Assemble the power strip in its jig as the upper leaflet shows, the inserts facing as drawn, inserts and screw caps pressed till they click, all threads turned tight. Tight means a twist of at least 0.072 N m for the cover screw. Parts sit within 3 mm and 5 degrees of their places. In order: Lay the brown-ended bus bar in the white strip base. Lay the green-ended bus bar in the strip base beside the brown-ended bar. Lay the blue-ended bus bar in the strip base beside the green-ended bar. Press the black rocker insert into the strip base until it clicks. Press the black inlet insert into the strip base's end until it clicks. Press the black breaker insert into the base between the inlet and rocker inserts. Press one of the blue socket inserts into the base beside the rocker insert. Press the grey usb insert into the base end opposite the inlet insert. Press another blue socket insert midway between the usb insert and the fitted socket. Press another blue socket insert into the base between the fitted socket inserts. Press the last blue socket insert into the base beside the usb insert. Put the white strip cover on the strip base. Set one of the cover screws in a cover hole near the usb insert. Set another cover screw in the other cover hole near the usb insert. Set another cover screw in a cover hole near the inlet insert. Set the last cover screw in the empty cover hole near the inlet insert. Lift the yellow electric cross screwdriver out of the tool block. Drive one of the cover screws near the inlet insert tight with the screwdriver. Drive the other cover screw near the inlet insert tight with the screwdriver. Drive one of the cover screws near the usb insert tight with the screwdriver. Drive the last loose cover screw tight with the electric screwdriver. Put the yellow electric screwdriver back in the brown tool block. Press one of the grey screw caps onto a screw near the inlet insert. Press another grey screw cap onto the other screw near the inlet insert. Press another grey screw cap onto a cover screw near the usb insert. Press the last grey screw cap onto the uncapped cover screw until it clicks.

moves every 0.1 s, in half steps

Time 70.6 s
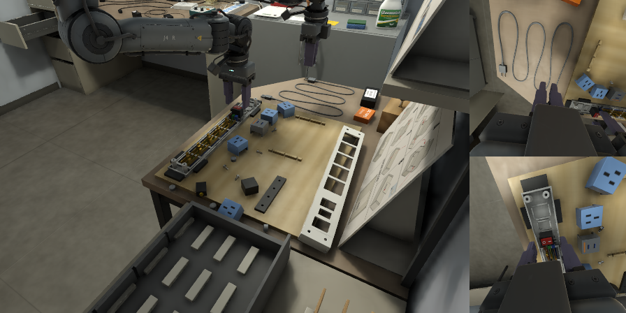C539 R500616457500600500584500445048e430545401 L558599487500600500448500414010e473541517

R503472454498538501500
R506486436498554501500
R506496424500564500500
R505500420500566500500
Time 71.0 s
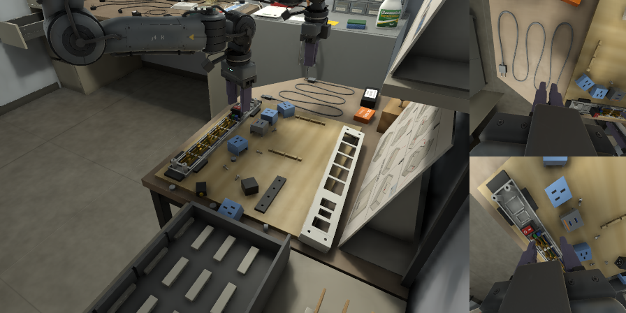C539 R501612444500600500557500418048e423544399 L558599487500600500448500414010e473541517

R504500418500568500500 L500500500
R507500419499568498500
R507500419497568499500
R508500416498568501500
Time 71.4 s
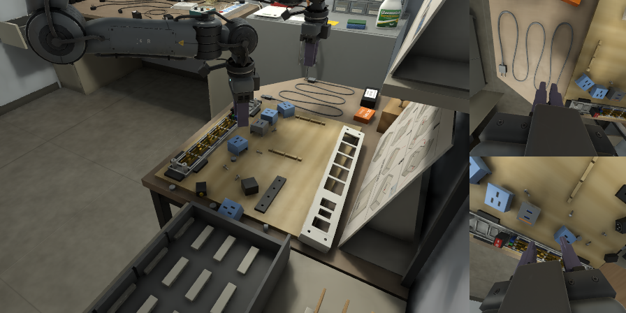C539 R502612428500600500514500401048e417543400 L558599487500600500448500414010e473541517

R507500419500568500500
R505500420500568500500
R507500419500568500500
R506500417497568499500
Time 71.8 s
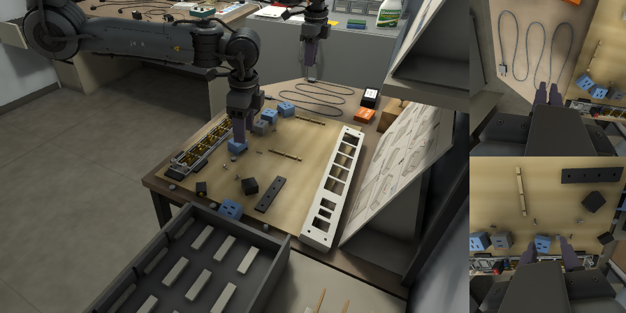C539 R504612407500600501457501410048e415543405 L558599487500600500448500414010e473541517

R507500419497568499500
R506500417500568500500
R506502421500566500500
R506506429498560501500
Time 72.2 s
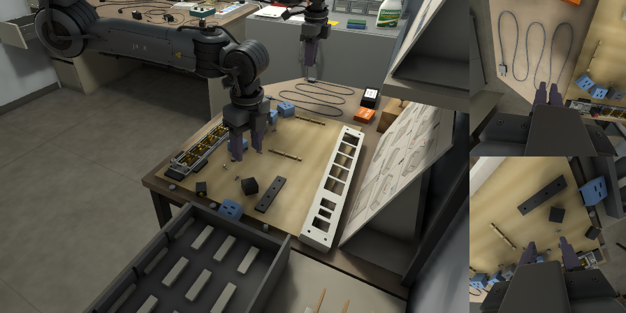C539 R505612389500600501417501444048e419544409 L558599487500600500448500414010e473541517

R505512439498550501500
R504520456500536500500
R502524476500522500500
R501522490
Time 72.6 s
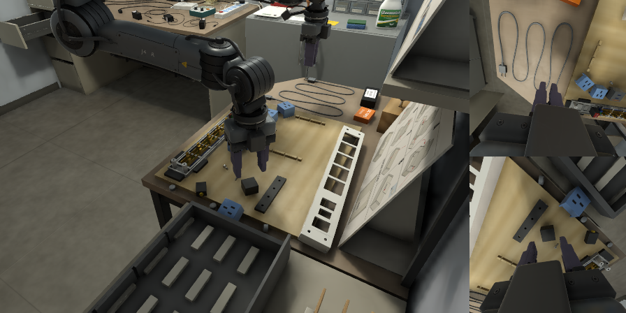C539 R506616379500600501405500470048e425544412 L558599487500600500448500414010e473541517

R501514497
R500506500
hold
hold
hold
